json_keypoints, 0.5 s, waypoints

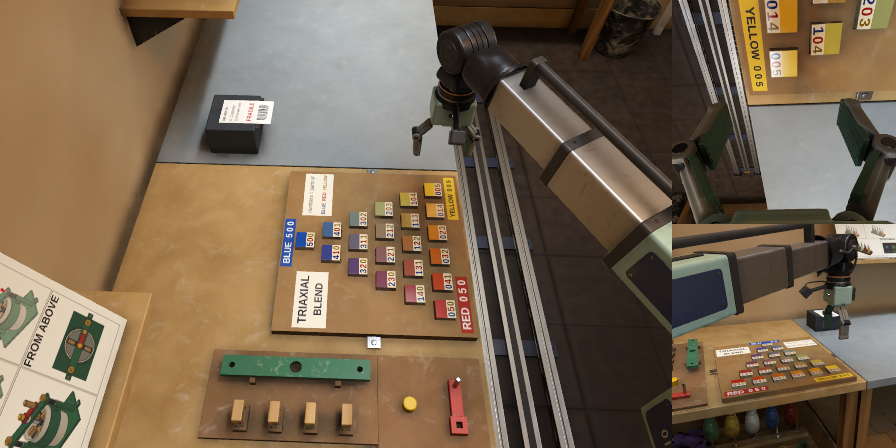R 413 -589 137, 0 0 -100, 100 0 0, 85. Base. Camera 594 131 842, 2 -60 -80, -100 -3 0
{"arm": {"points": [412.4, -588.7, 257.5, 359.8, -588.6, 137.4, 465.3, -588.7, 137.6]}, "base": [0.0, 0.0, 0.000]}

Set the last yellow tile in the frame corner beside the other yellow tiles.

{"arm": {"points": [412.6, -589.6, 280.9, 354.7, -588.8, 160.9, 470.7, -588.9, 161.0]}, "base": [0.0, -0.1, 0.000]}
